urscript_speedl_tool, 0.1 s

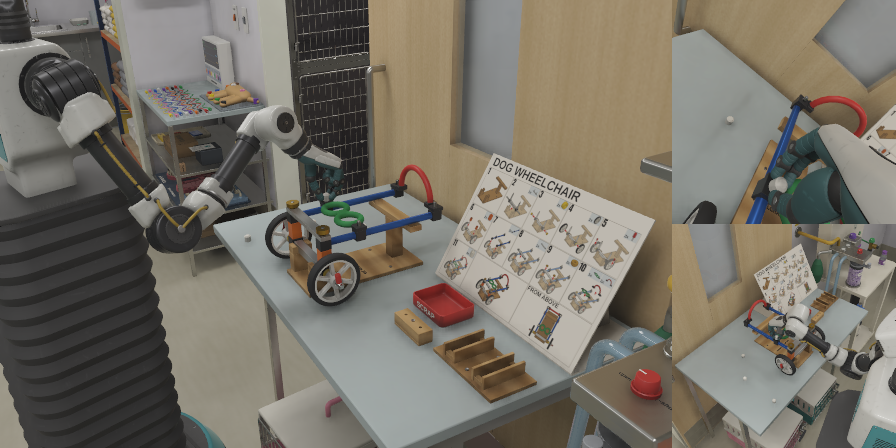R -53 565 1391, 3 100 0, 90 -2 44, 8, tips 15 35 124, 24 59 125, 6 58 126, -10 43 56, -22 42 51. Base. Camera 734, -2 42 91, 100 5 0

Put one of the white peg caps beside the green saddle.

speedl(in_tool([0.000, 0.000, 0.000, 0.00, 0.00, 0.00]), a=5)
rq_move(228)
set_thumb([0.011, -0.021, 0.001])
set_index([0.000, 0.022, -0.008])
set_middle([0.000, 0.021, -0.010])
set_ring([0.000, 0.000, 0.000])
set_little([0.000, 0.000, 0.000])
set_base([0.000, 0.000, 0.00])
